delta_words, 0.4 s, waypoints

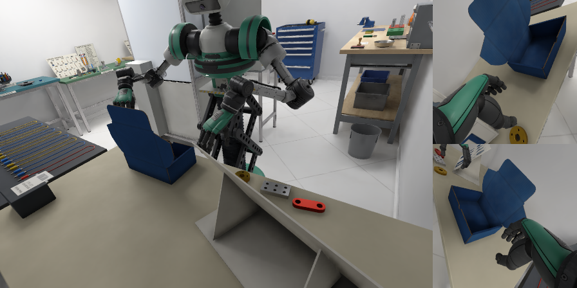R -423 373 916, 1 98 -20, 8 -20 -98, 36, tips 15 21 124, 21 72 125, 4 73 125, -13 73 121, -28 75 109. L -47 404 663, 0 100 1, 92 0 40, 69, tips 15 -5 125, 21 -89 125, 4 -89 125, -13 -90 121, -28 -92 108. Base. Camera 1333, -6 51 86, 99 11 0

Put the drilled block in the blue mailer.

R left 11 up 13 away 38 tipnear 8 cw 7 tipright 1 open 1t500501500i500500500m500500500r500500500l500499500 L right 126 down 27 near 69 ccw 27 tipright 1 open 3t500502500i500499500m500498500r500499500l500500500 B500500500
